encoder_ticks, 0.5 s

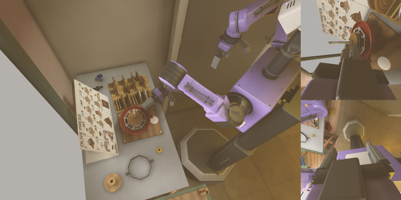R joints 156 14 78 107 4 -100 111, 259 40 432, 0 0 -100, 0 -100 0, 94. L joints 120 19 22 116 -68 -117 113, 448 369 149, 21 91 -36, -10 -34 -93, 12. Torso joints 800. Base. Camera 69 732 1085, 35 -38 -86, -71 -70 2
3823,2209,2938,3263,2094,915,3316,94,3417,2268,2303,3371,1273,722,3330,12,800,0,0,2048

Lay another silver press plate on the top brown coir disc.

3823,2209,2938,3262,2095,914,3316,94,3428,2462,2451,3340,1202,864,3026,24,799,0,0,2048
